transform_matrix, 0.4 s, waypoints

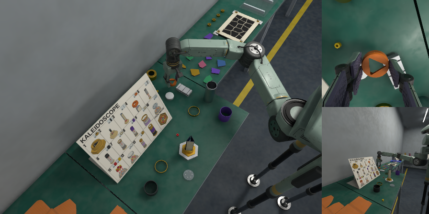R 804 -17 74, 1 -1 -100, -41 -91 0, 46. Base. Camera 346 628 1088, 34 -40 -85, -79 -61 -3
matrix: 0.910 -0.414 0.008 0.804 -0.414 -0.910 -0.005 -0.017 0.010 0.001 -1.000 0.074; gripper: 0.046
base: 0.000 0.000 0.000

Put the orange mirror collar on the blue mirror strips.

matrix: 0.999 -0.044 -0.002 0.689 -0.044 -0.999 -0.001 0.084 -0.002 0.002 -1.000 0.133; gripper: 0.041
